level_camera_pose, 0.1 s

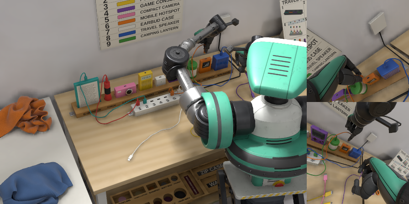R 383 1148 1485, -2 100 1, -11 -1 99, 10, tips 18 29 107, 18 65 107, 6 43 74, -10 41 66, -21 39 59. L 253 1160 1656, 1 100 -1, 41 -1 -91, 0, tips 12 -36 126, 16 -53 126, 7 -45 63, -10 -42 56, -22 -42 51. Base. Camera 1324, 0 67 74, 100 -1 0
R596787621498600501489499599010t500500500i500500500m500500500r500500500l500500500 L563790664501600499541499409000t500500500i500500500m500500500r500500500l500500500 B500500500

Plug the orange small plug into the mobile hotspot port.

R596787621500600501490499599010l499500500 L563790664501600500541500409000t504480494i502512496r500501501
